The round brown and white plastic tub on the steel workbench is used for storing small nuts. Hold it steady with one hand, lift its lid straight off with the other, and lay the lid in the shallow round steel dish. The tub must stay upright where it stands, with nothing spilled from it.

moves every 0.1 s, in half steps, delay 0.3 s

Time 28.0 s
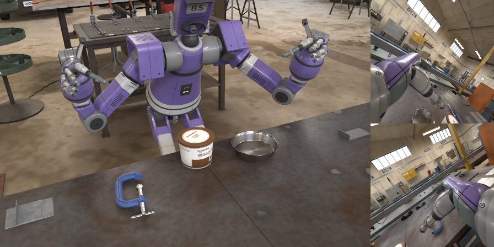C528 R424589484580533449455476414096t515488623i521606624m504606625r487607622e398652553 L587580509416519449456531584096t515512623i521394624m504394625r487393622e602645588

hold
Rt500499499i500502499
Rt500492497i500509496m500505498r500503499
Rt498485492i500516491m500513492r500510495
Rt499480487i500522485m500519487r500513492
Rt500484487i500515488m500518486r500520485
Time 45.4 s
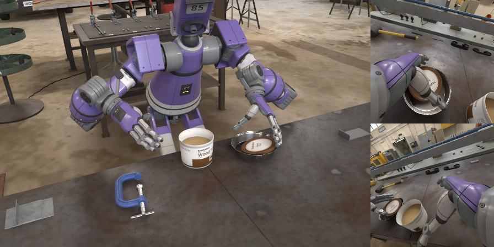C528 R474620465576562522527501404096t515464606i521630607m504631608r487631605e401638529 L547637480454574451423493564096t519516621i524370610m504368619r484370611e593641567

L491452505
L496428501e498456465
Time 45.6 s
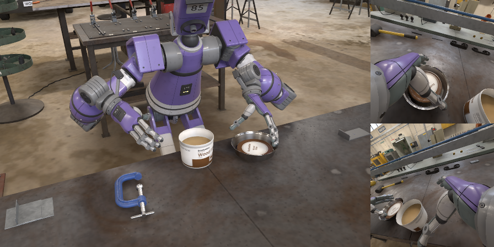C528 R474620465576562522527501404096t515464606i521630607m504631608r487631605e401638529 L545636481454574451423493564096t519516621i524370610m504368619r484370611e593641566

L498416500
L500416500
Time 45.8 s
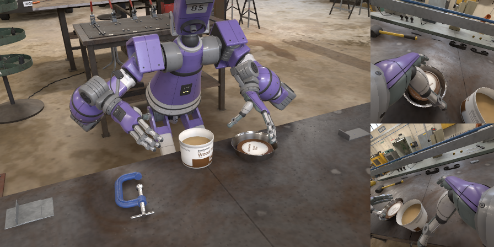C528 R474620465576562522527501404096t515464606i521630607m504631608r487631605e401638529 L544634482454574452423493564096t519516621i524370610m504368619r484370611e592641565

L502430500
L500454500
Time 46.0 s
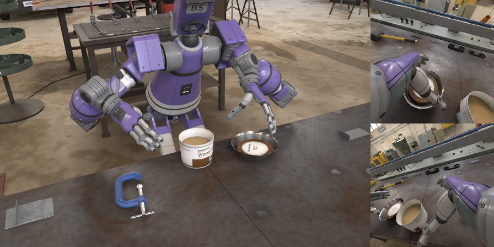C528 R474620465576562522527501404096t515464606i521630607m504631608r487631605e401638529 L543625482454574451423493563096t519516621i524370610m504368619r484370611e591636561

L500476500
hold
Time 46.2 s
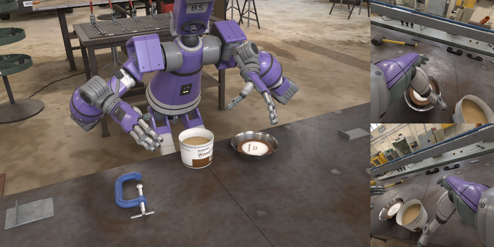C528 R474620465576562522527501404096t515464606i521630607m504631608r487631605e401638529 L543616482454574451423493563096t519516621i524370610m504368619r484370611e591631557

hold
hold
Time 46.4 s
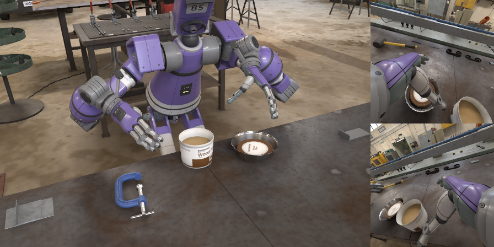C528 R474620465576562522527501404096t515464606i521630607m504631608r487631605e401638529 L543612482454574451423493564096t519516621i524370610m504368619r484370611e590628555

hold
hold
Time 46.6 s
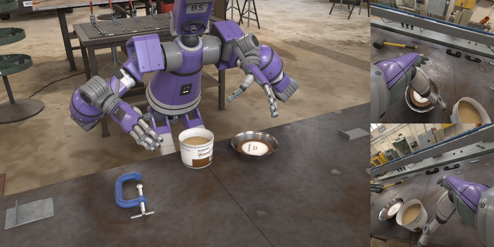C528 R474620465576562522527501404096t515464606i521630607m504631608r487631605e401638529 L543612482454574452423493564096t519516621i524370610m504368619r484370611e590627554

hold
hold
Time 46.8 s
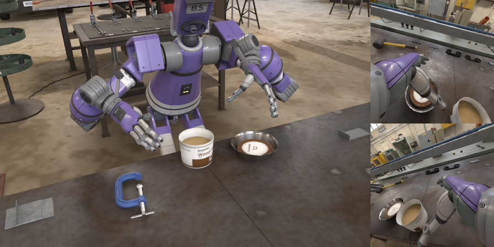C528 R474620465576562522527501404096t515464606i521630607m504631608r487631605e401638529 L543612482454574452423493564096t519516621i524370610m504368619r484370611e590627554

hold
hold
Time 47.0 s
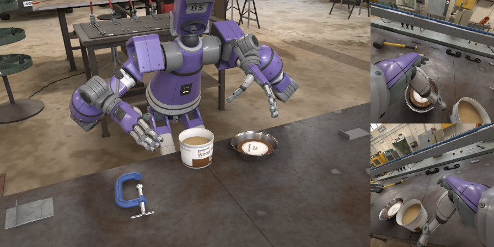C528 R474620465576562522527501404096t515464606i521630607m504631608r487631605e401638529 L543612482454574452423493564096t519516621i524370610m504368619r484370611e590627554

hold
hold
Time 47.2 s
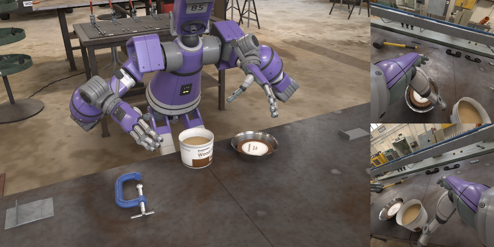C528 R474620465576562522527501404096t515464606i521630607m504631608r487631605e401638529 L543612482454574452423493564096t519516621i524370610m504368619r484370611e590627554

done
